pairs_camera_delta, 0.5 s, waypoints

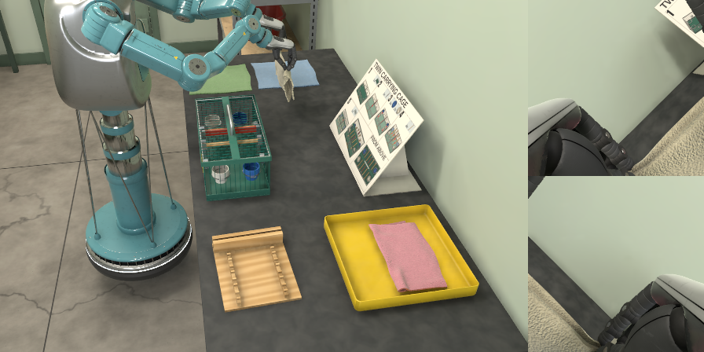R 87 -399 1926, 23 75 62, 95 -32 2, 0, tips 16 37 124, 22 51 126, 4 46 124. L 58 -504 2067, 24 76 61, -97 25 6, 0, tips 16 -35 125, 22 -51 126, 3 -49 126. Base. Camera 1855, -1 -80 -60

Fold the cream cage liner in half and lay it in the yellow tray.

R: position x=+1 y=+0 z=+0 rotation rx=+0.0 ry=+0.1 rz=-0.5 thumb thumb_x=+4 thumb_y=+35 thumb_z=-18 index index_x=-3 index_y=-23 index_z=-12 middle middle_x=+2 middle_y=-9 middle_z=-6 | L: position x=+2 y=-1 z=+1 rotation rx=+0.1 ry=+0.3 rz=-0.3 thumb thumb_x=+4 thumb_y=-37 thumb_z=-18 index index_x=-4 index_y=+26 index_z=-14 middle middle_x=+3 middle_y=+12 middle_z=-8
